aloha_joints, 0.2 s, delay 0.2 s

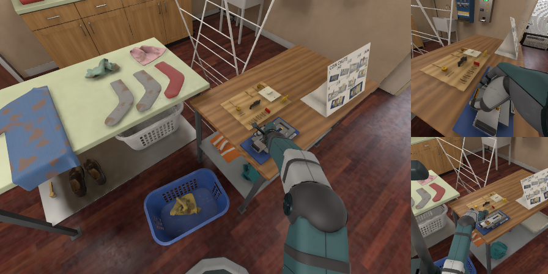R joints -73 66 66 0 49, 251 761 104, -34 45 -83, 80 60 0, 18, tips 14 24 124, 15 69 125, 6 45 63. Torso joints 684. Base. Head 85 55. Camera -54 245 825, 5 57 -82, 100 -9 0
[-1.280, 1.144, 1.144, 0.008, 0.847, 0.19, 0.014, 0.024, 0.124, 0.015, 0.069, 0.125, 0.006, 0.045, 0.063, 0.684, 0.000, 0.000, 0.000, 1.482, 0.958]

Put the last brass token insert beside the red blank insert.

[-1.227, 1.173, 1.079, 0.043, 0.841, 0.03, 0.015, 0.039, 0.120, 0.017, 0.053, 0.121, 0.006, 0.045, 0.063, 0.684, 0.000, 0.000, 0.000, 1.481, 0.959]
